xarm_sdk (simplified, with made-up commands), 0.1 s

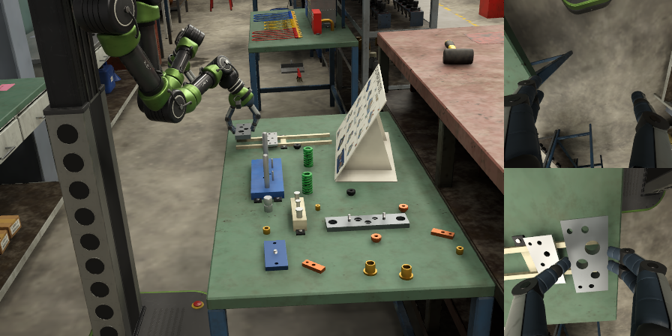R 372 281 76, 0 0 -100, -100 0 0, 50, tips 0 -33 145, 12 34 146, -12 34 147. L 118 546 146, -1 5 -100, -95 30 2, 126, tips 0 75 145, 12 -74 147, -12 -74 147. Base. Camera 507 -1707 822, -5 91 -41, 100 3 -6
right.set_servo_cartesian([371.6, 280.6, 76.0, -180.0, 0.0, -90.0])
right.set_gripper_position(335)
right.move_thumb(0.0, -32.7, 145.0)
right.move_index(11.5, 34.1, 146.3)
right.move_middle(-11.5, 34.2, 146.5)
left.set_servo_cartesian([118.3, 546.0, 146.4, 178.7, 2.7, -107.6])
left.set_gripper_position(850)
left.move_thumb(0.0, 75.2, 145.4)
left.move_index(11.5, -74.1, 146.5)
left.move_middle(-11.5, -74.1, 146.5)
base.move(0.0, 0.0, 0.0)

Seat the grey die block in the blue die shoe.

right.set_servo_cartesian([377.5, 225.0, 111.2, -180.0, -0.1, -87.9])
right.set_gripper_position(234)
right.move_thumb(0.0, -5.9, 136.1)
right.move_index(11.5, 11.3, 140.3)
right.move_middle(-11.5, 11.5, 140.6)
left.set_servo_cartesian([118.3, 545.6, 146.6, 178.6, 2.8, -107.6])
base.move(0.1, 0.1, 0.0)
